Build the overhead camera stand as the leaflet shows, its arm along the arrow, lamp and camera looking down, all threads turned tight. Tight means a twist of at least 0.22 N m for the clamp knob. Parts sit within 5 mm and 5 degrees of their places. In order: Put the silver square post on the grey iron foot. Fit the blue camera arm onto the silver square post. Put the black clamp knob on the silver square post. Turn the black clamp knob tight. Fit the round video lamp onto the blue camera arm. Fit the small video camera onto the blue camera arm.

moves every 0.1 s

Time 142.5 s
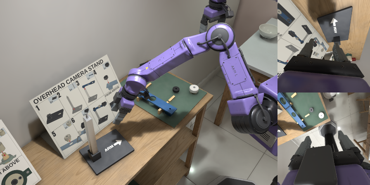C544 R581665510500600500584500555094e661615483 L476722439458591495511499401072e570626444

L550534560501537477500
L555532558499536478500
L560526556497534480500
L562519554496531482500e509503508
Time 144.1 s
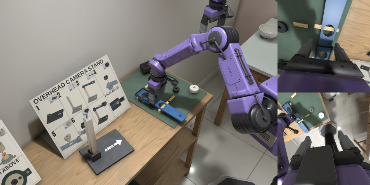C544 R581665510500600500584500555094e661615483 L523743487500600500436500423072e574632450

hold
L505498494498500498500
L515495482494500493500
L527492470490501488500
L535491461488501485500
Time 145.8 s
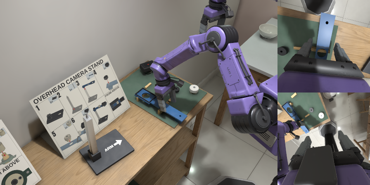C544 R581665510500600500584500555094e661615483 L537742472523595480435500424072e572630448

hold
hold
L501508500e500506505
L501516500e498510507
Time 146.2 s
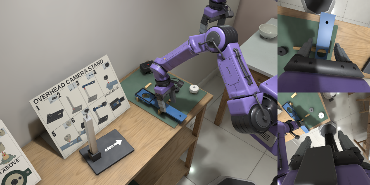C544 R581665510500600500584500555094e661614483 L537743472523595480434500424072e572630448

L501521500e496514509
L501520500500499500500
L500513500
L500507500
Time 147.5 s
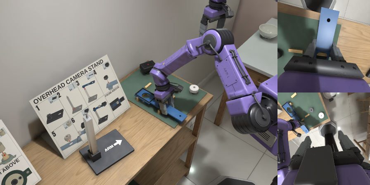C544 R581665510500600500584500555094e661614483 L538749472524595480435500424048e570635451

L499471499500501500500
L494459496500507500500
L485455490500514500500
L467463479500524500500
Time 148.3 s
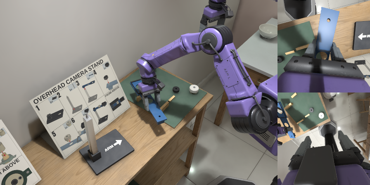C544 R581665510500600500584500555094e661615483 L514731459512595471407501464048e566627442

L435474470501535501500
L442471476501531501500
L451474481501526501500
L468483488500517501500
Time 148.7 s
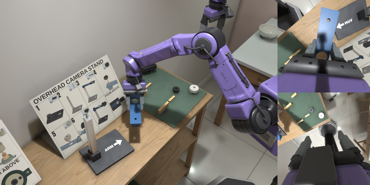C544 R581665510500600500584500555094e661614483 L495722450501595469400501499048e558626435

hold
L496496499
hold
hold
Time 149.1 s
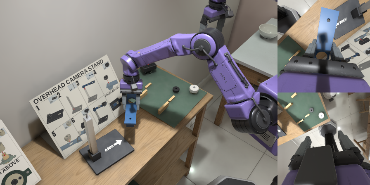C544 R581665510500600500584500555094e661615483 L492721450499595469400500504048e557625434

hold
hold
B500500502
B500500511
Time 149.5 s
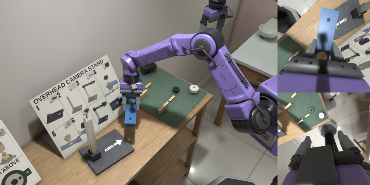C544 R581665510500600500584500555094e661615483 L492721449499595469400500503048e557625434

B500500528
L500499499 B500500543
R498499497 L499500497 B500500547
B500500537
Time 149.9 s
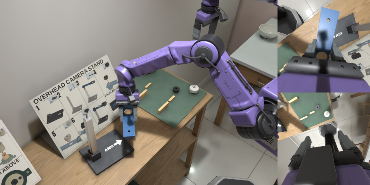C544 R570665501500600500577500564094e654615484 L489722430503595469400501492048e555625424

R500500499 B500500519
L502497503
R505500504 L503497505
hold
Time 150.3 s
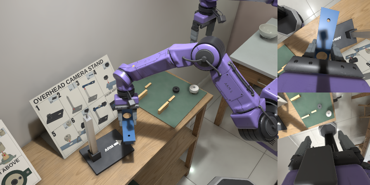C544 R569665500500600500576500565094e651615483 L489721428503595469400500490048e555625420

hold
R499500498 L499499498501500500500
L500499499
hold
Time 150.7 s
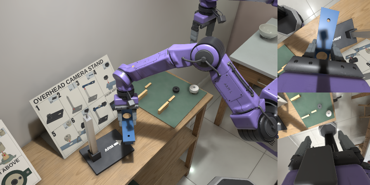C544 R569665499500600500576500565094e651614483 L489722427504595469400501490048e555625420

hold
hold
hold
hold
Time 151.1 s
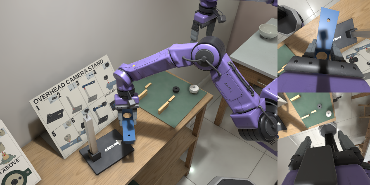C544 R569665500500600500576500565094e651615483 L489721428503595469400500490048e555625420

L491485494500508500500
L481469488500518500500
L470451484501529500500
L466440483501535500500
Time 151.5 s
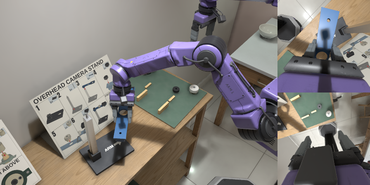C544 R569665500500600500576500565094e651615483 L482711424497595469401501513048e555622416

L469432481501539501500
L477429478500540501500
L488430475500540501500
L495434473500539500500
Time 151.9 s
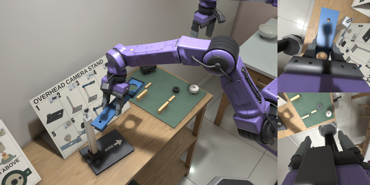C544 R569665500500600500576500565094e651615483 L474688417482595475418500557048e558614402

L500445475500533500500
L501459479500525500500
L501476487500515500500
hold
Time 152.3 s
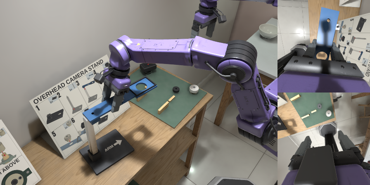C544 R569665499500600500576500565094e651615483 L475675410475595481438500578048e564609388

hold
hold
hold
hold
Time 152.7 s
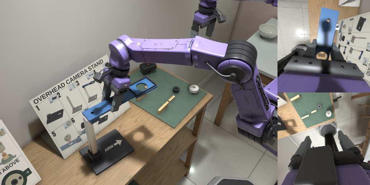C544 R569665500500600500576500565094e651615483 L474675410475595480438500578048e564609388

hold
hold
L501498501
hold
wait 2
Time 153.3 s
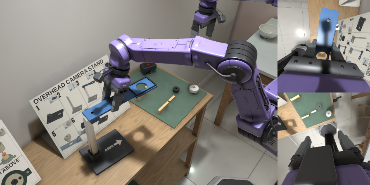C544 R569665500500600500576500565094e651615483 L474675410475595481438500578048e564609388

L492499510500500499500
L483500521
L478504527501501499500
L480510525501501499500
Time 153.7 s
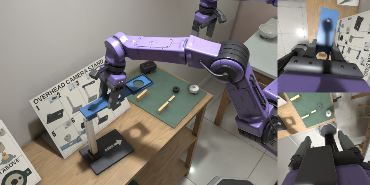C544 R569665499500600500576500565094e651614483 L470675415477595480438501578048e559612392

L488515516
L496517507
L500513501
hold
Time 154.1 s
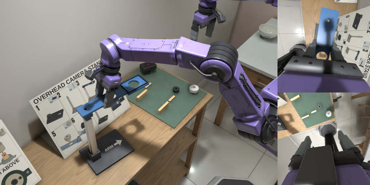C544 R569665500500600500576500565094e651615483 L467681419477595481439501579048e555615395

hold
hold
hold
hold
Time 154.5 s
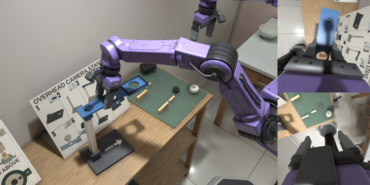C544 R569665500500600500576500565094e651615483 L467681419477595481439501579048e555615395

L502500500
L502502500
L502505501500499501500
L501507501
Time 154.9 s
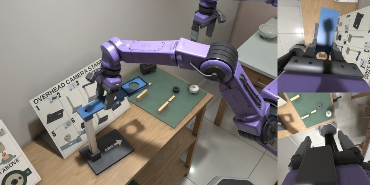C544 R569665499500600500576500565094e651615483 L467683419476595481438500579048e555615395

L501510500
L501513500
L501516500
L501517500
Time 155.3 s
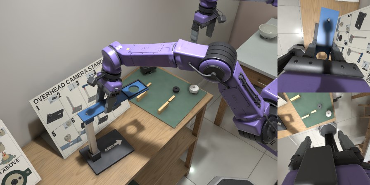C544 R569665499500600500576500565094e651615483 L467688419476595481438500578048e555615396

L501512500
hold
hold
L502499500501500499500
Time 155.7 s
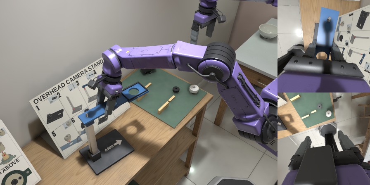C544 R569665500500600500576500565094e651615483 L467690419476595481438500578048e554616396

hold
hold
L501500500500500500520
hold
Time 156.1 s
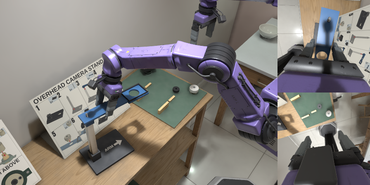C544 R569665499500600500576500565094e651615483 L467690419476595481438500578068e554616396

hold
hold
L500492500
L500476500
L507466509502500498496
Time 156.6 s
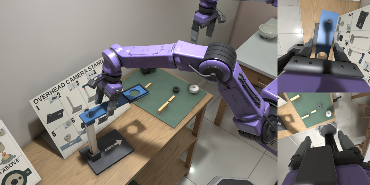C544 R569665499500600500576500565094e651615483 L467688419476595481438500578068e555615395

L521466525504500495500
L536477544506500492496
L546489559507500491500
L548499562506500491500
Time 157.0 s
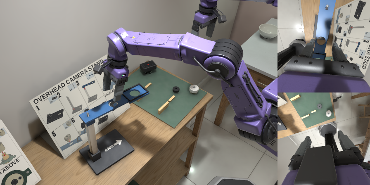C544 R569665499500600500576500565094e651615483 L476678431482598487438499578060e558613397

L546504558505500492500
L535504543504500494500
L521503525
hold
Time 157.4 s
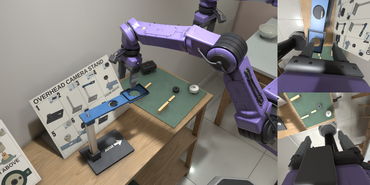C544 R569665500500600500576500565094e651615483 L489679447489599491438500578060e562612402

L503501502
hold
hold
B500500499
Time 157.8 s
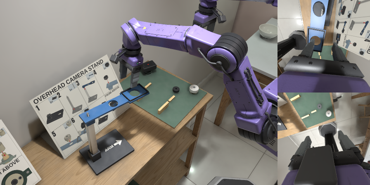C544 R569665499500600500576500565094e651615483 L490680447490599492438500578060e562612402

B500500489
B500500472
R501500501 B500500456
L501499503 B500500454
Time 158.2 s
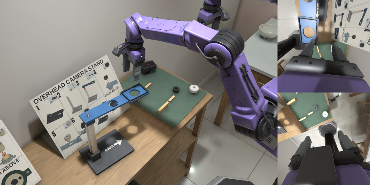C544 R576665506500600500581500559094e656615484 L493680461489599493445500583060e561612408

B500500464
hold
L499501496
hold
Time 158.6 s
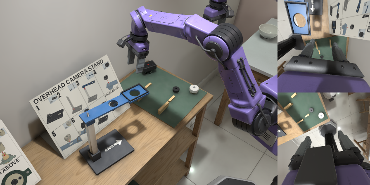C544 R581665510500600500584500555094e661614484 L496680469489599493449500586060e561612415

L498501497
hold
hold
R501500501
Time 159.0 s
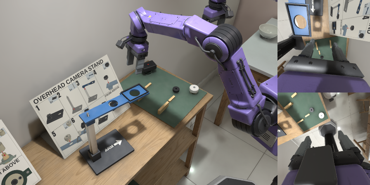C544 R581665510500600500583500555094e660614483 L495680468489599493449500586060e561612414

hold
hold
hold
hold
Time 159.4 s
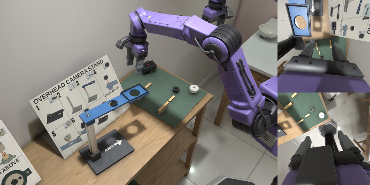C544 R581665510500600500583500555094e660615483 L495680468489599493449500586060e561612414

hold
L503502501
L512514507
L523528515501500499500
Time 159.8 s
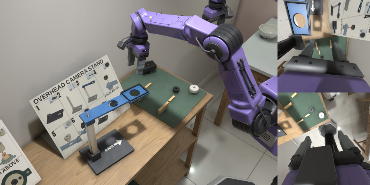C544 R581665510500600500583500555094e660615483 L497682469489599493449500586060e561612414

L532546523501500498500
L536558527501500498500
L536567530501500498500
L535569531502500498500
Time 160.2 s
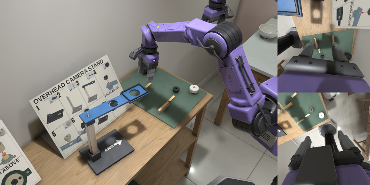C544 R581665510500600500584500555094e660615483 L509701478491599494448500586060e563613421

L536568533502500497500
L539565536502500497500
L544560539502500497500
L549555542502500498500
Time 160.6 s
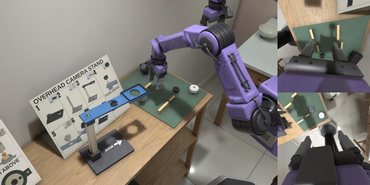C544 R581665510500600500583500555094e660614483 L522723490494600496448501586060e563620432

L554548544502500497500
L558543545503500497500e519525537
L559538544503500497500
L558534541503500497500
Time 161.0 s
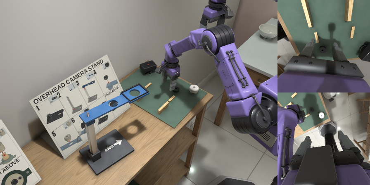C544 R581665510500600500583500555094e660615483 L541738505497600498448500586060e568629445

L547531533
L534527523502500498500
L518519513
hold
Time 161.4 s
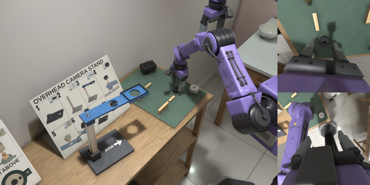C544 R581665510500600500583500555094e660615483 L552747513499600499448500586060e572636452

hold
hold
hold
hold
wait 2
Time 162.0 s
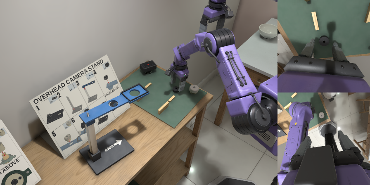C544 R581665510500600500583500555094e660615483 L552747513500600500448500586060e572637453

L499500500
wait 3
L499513499
L498524499500499499500
L498524499
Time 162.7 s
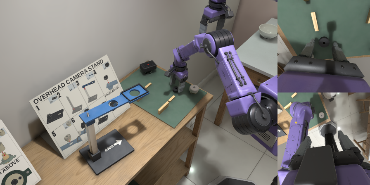C544 R581665510500600500583500555094e660615483 L552750513500600500448500585060e572639454

L498514500
hold
hold
hold
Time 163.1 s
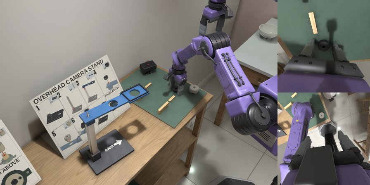C544 R581665510500600500583500555094e660615483 L551754513501600500447500585060e571641455

hold
L500500500500500500460
L500500500500500500460
L500500500500500500460
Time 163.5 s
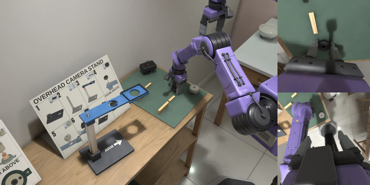C544 R581665510500600500583500555094e660615483 L551754513501600500447500585037e571641455

L500499500500500500490
L500491500500500500490
L499475500500500500490
L488463494
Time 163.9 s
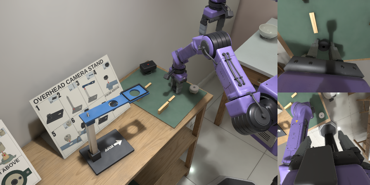C544 R581665510500600500583500555094e660615483 L551751513500600500448500585036e571640454

L469458485
L451462473500499500500
L437467466500498500500
L432471462e472485470
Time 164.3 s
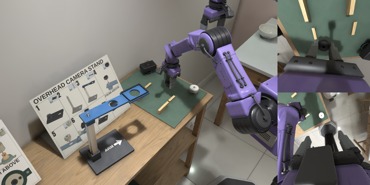C544 R581665510500600500584500555094e660615483 L538738506500600500447500585036e565631445

L431471460499498500500
L433469459499498500500
L435466458
L436464456500498500500
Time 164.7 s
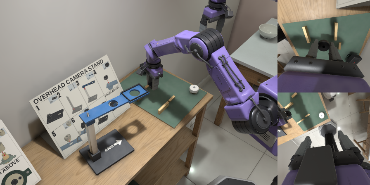C544 R581665510500600500584500555094e660615483 L515727492501600500445500584036e555627434

L438462455500498500500
L440459454
L444458452499498500500
L447456451
